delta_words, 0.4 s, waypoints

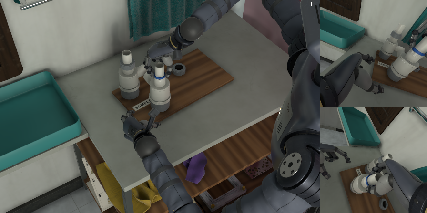R -16 983 1059, 0 100 0, -96 0 28, 36, tips 15 17 125, 23 68 125, 6 69 125, -10 40 62, -21 39 56. L -66 1097 945, 36 57 74, 90 0 -44, 86, tips 15 4 124, 24 -97 125, 6 -97 125, -10 -40 66, -22 -39 60. Base. Camera 1165, -1 74 68, 100 1 0

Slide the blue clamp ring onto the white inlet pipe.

R right 0 open 11t500494500i500506500m500506500r500500501l500500500 L right 0t500501500m500500500r500500500l500500500 B500500500
